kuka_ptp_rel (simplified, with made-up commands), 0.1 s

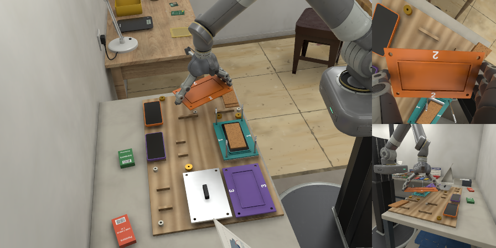R joints -15 36 -37 109 13 45 99, 574 -168 118, 6 -12 -99, -83 -56 2, 152, tips 0 -110 164, 30 109 165, 0 109 165, -30 109 165. Torso joints 813. Base. Camera 560 1025 966, 6 -76 -65, -100 -2 -7

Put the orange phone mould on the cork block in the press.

PTP_REL {A1 -0.36, A2 -2.17, A3 1.05, A4 1.72, A5 -1.31, A6 0.16, A7 -3.32}
